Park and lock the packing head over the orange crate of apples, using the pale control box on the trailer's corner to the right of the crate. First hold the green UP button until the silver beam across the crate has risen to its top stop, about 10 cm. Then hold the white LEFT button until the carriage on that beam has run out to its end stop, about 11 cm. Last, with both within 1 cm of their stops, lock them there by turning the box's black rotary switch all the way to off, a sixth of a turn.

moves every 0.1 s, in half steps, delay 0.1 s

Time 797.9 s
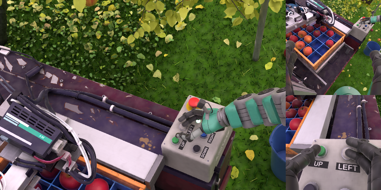C551 R499758421418555516529516594043t500469645i512530646m488529647e576672373 L444673255490552585598493516126t500575645i512426647m488426647e500623159

hold
hold
Rm500505502
Rm500506502
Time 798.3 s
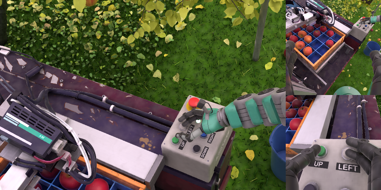C551 R499758421418555516529516594043t500469645i512530646m488529646e576672373 L444673255490552585598493516126t500575645i512426647m488426647e500623159

hold
hold
hold
R499488498t500501500i500499500m500503501
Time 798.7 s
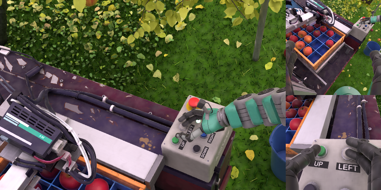C551 R499758421418555516529516594043t500469645i512530646m488529646e576672373 L444673255490552585598493516126t500575645i512426647m488426647e500623159

R502470499497500499500t500505500i500495500m500496500
R512464509498494488500
R522472515499490475500t500505500i500495500m500494499
R529482517501488468500t500505500i500495500m500495500
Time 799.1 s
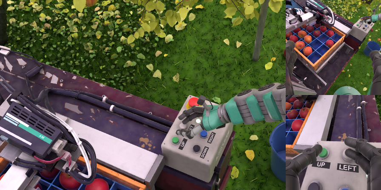C551 R500753421420558514528516595037t500473645i512526646m488527647e573667372 L444673255490552585598493516126t500575645i512426647m488426647e500623159

R532484518501486466500t500501500i500500501m500499500
R533488522500486464500t500507498i500495499m500494499
R535492519500486464500t500501500i500498500m500498500
R535492519502488465500t500505499i500495499m500496499
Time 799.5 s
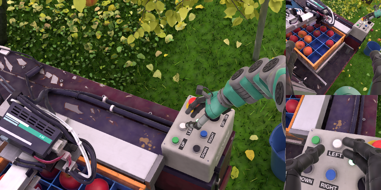C551 R507750425435576507521509597029t500477645i512523647m488523646e560656373 L444673255490552585598493517126t500575645i512426647m488426647e500623159

R532496518501488466500t500511496i500490497m500491497
R533496520501486466500t500499501i500500501m500500501
R535500519502486465500t500495502i500503501
R533498520502486465500m500504502
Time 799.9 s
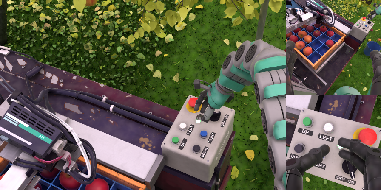C551 R515749429457590502513504599014t500485643i512516645m488517645e549653374 L444673255490552585598493517126t500575645i512426647m488426647e500623159

R535502519501488466500
R533506520502488465500m500501500
R529514517502486465500
R522520515501488468500
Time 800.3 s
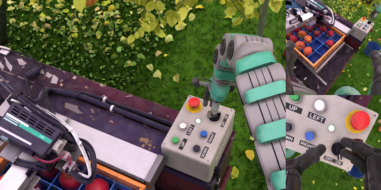C551 R523750433481598500504501600025t500478646i512520647m488520647e541654376 L444673255490552585598493517126t500575645i512426647m488426647e500623159

R516524509501490474500
R510518503501494485500
hold
R501498502501500497500
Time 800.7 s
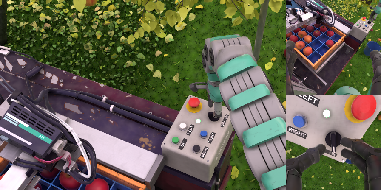C551 R527754435499600500496500600026t500478646i512521647m488521647e534659378 L444673255490552585598493517126t500575645i512426647m488426647e500623159

hold
hold
R500512500t500503500i500497500m500497500
R499524498t500505500i500495500m500494500
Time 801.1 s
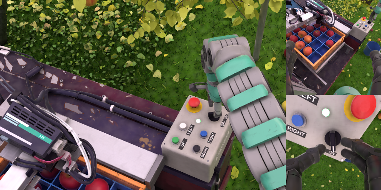C551 R527754436500600500496500600026t500478646i512521647m488521647e533659378 L444673255490552585598493516126t500575645i512426647m488426647e500623159

R499526498t500505500
R500520500t500505500i500495500m500494500
R500516500t500505500i500495500m500494500
R500510500t500505500i500495500m500494500
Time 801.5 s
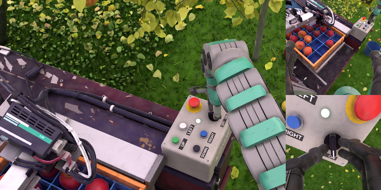C551 R527759436500600500496500600015t500483646i512516647m488515647e533661379 L444673255490552585598493516126t500575645i512426647m488426647e500623159

Rt500505500i500495500m500494500
Rt500500499i500495500m500494500
Rt500500499i500495500m500499499
R500502500500502500500t500511496i500493497m500491496
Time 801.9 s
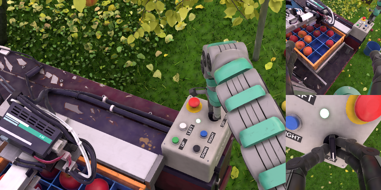C551 R527760436500600500496500600007t500486646i512511647m488510648e533662379 L444673255490552585598493516126t500575645i512426647m488426647e500623159

R501502497500514500500t500522490i500486493m500484492
R501500497500528500500t500528484i500481489m500478488
R500500500498548501500t500527485
R500500500498568501500t500526485i500481490m500477488e502508499
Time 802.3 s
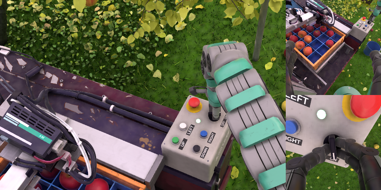C551 R527760435500600500511500599004t500489645i512509646m488510647e533662379 L444673255490552585598493516126t500575645i512426647m488426647e500623159

R500500500500580500500e499506496
R500500500502584499500e499502496
R501500502500582500500
R501500502500574500500
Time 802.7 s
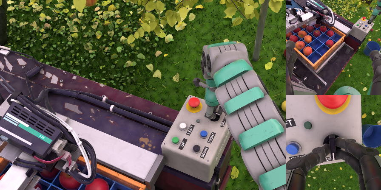C551 R527760435500600500564500577004t500489645i512509646m488510647e532663378 L444673255490552585598493516126t500575645i512426647m488426647e500623159

R501500502500558500500
R501500502500542500500
R501500502500522500500
hold
